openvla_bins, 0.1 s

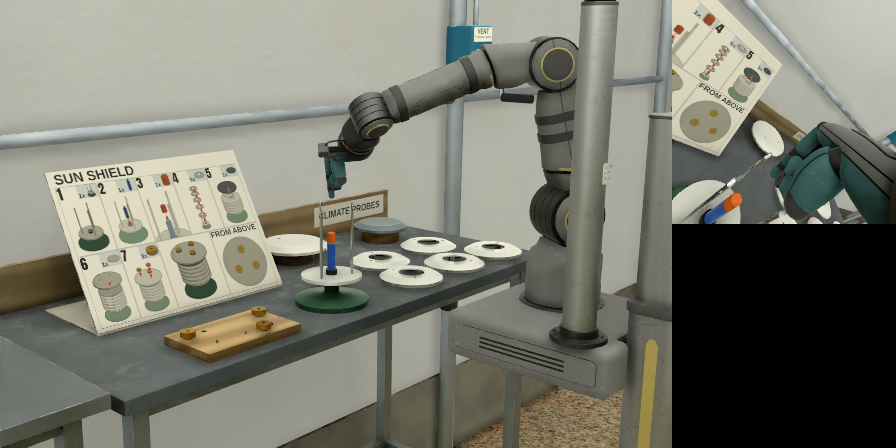R -6 -57 1620, -10 90 42, -32 -43 85, 0, tips 17 37 68, 14 41 105, 5 37 62. Base. Camera 1355, 0 -98 -22

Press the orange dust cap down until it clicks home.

128 137 130 131 128 128 0 128 128 128 128 128 128 128 128 128 128 128 128
